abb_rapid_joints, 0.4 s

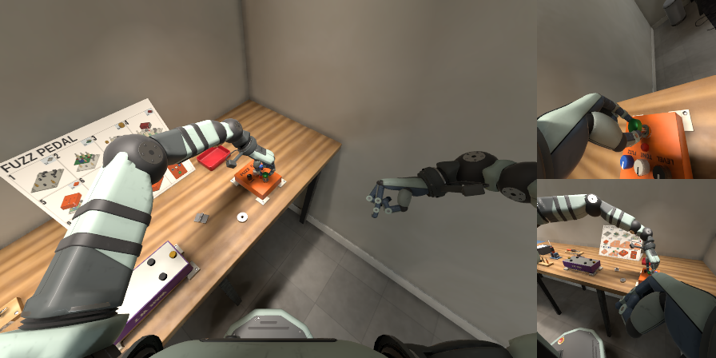R joints 163 55 -9 113 -9 -60 -45, 356 -242 232, -55 50 -67, 67 74 0, 0, tips 18 37 67, 15 37 104, 5 36 62, -8 34 56. L joints 103 5 34 54 -5 -50 -82, 595 10 89, -1 -1 -100, 0 100 -1, 9, tips 13 -24 104, 13 -55 105, 5 -37 53, -9 -36 47. Torso joints 738. Base. Head 0 52. Camera 131 -2 645, 62 0 -79, 0 -100 0
T_ROB_R: MoveAbsJ [162.8,55.0,-9.2,112.8,-8.8,-60.3,-45.4], vmax, fine, tool0;
T_ROB_R: g_MoveTo 0.0;
T_ROB_R: Set_thumb [17.6,36.8,67.4];
T_ROB_R: Set_index [15.3,37.2,103.6];
T_ROB_R: Set_middle [4.9,36.2,62.4];
T_ROB_R: Set_ring [-8.2,33.6,55.7];
T_ROB_L: MoveAbsJ [103.0,4.7,34.1,53.6,-5.0,-49.7,-82.4], vmax, fine, tool0;
T_ROB_L: g_MoveTo 9.5;
T_ROB_L: Set_thumb [13.1,-24.3,103.9];
T_ROB_L: Set_index [13.5,-55.3,104.8];
T_ROB_L: Set_middle [5.1,-37.4,53.3];
T_ROB_L: Set_ring [-8.6,-36.1,47.1];
Set_torso [737.9];
Set_base [0.0,0.0,0.0];
Set_head [0.0,51.5];

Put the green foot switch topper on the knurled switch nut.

T_ROB_R: Set_thumb [18.1,37.3,67.1];
T_ROB_R: Set_index [15.2,38.4,103.6];
T_ROB_R: Set_middle [4.8,36.2,62.8];
T_ROB_R: Set_ring [-8.4,33.4,56.1];
T_ROB_L: MoveAbsJ [103.1,5.0,34.0,53.7,-5.1,-49.7,-82.5], vmax, fine, tool0;
T_ROB_L: g_MoveTo 0.0;
T_ROB_L: Set_thumb [13.7,-33.4,101.8];
T_ROB_L: Set_index [14.6,-45.8,102.0];
T_ROB_L: Set_middle [5.1,-37.5,53.2];
T_ROB_L: Set_ring [-8.6,-36.2,47.2];
Set_base [0.1,0.0,0.0];
Set_head [-0.1,51.5];
